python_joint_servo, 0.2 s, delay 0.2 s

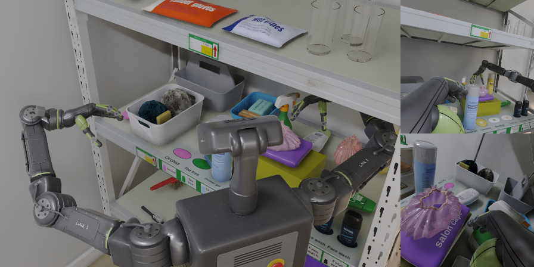R joints 94 74 -75 62 123 -91 -39, 463 -473 179, -16 28 -95, 79 61 5, 96, tips 15 -12 123, 21 104 125, 4 106 126, -13 107 122, -28 104 102. L joints 78 41 -37 55 139 -102 -17, 484 224 310, -54 -65 -54, -45 76 -47, 89, tips 15 5 125, 21 -99 126, 3 -98 126, -13 -99 122, -28 -99 105. Torso joints 453. Base. Camera -629 341 1065, 76 -28 -58, -35 -94 -1
right.servo_j([1.638, 1.284, -1.311, 1.075, 2.142, -1.582, -0.677])
right.gripper.move(0.096)
right.move_thumb(0.015, -0.012, 0.123)
right.move_index(0.021, 0.104, 0.125)
right.move_middle(0.004, 0.106, 0.126)
right.move_ring(-0.013, 0.107, 0.122)
right.move_little(-0.028, 0.104, 0.102)
left.servo_j([1.360, 0.708, -0.643, 0.965, 2.433, -1.777, -0.295])
left.gripper.move(0.089)
left.move_thumb(0.015, 0.005, 0.125)
left.move_index(0.021, -0.099, 0.126)
left.move_middle(0.003, -0.098, 0.126)
left.move_ring(-0.013, -0.099, 0.122)
left.move_little(-0.028, -0.099, 0.105)
torso.move(0.453)
base.move(0.000, 0.000, 0.000)

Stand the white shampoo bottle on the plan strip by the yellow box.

right.servo_j([1.605, 1.285, -1.447, 0.984, 2.067, -1.384, -0.773])
right.move_index(0.021, 0.106, 0.125)
right.move_little(-0.028, 0.104, 0.103)
left.servo_j([1.370, 0.706, -0.644, 0.959, 2.433, -1.780, -0.289])
left.move_index(0.021, -0.098, 0.126)
left.move_middle(0.004, -0.098, 0.126)
left.move_ring(-0.013, -0.098, 0.122)
torso.move(0.450)
